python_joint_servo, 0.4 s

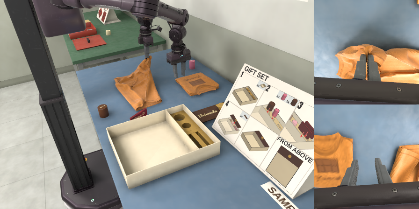R joints 79 38 -104 79 -67 -5 36, 517 -221 133, 0 0 -100, -100 -10 0, 33. L joints 90 19 -119 89 -62 4 -20, 453 77 147, -7 0 -100, 0 -100 0, 3. Torso joints 903. Base. Camera 23 -1278 706, 27 80 -54, 92 -38 -9
right.servo_j([1.372, 0.662, -1.820, 1.387, -1.173, -0.086, 0.630])
right.gripper.move(0.033)
left.servo_j([1.564, 0.324, -2.080, 1.550, -1.080, 0.067, -0.342])
left.gripper.move(0.003)
torso.move(0.903)
base.move(0.000, 0.000, 0.000)

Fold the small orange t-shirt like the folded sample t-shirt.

right.servo_j([1.373, 0.663, -1.819, 1.389, -1.174, -0.087, 0.631])
left.servo_j([1.529, 0.223, -2.126, 1.297, -1.054, 0.191, -0.462])
left.gripper.move(0.000)
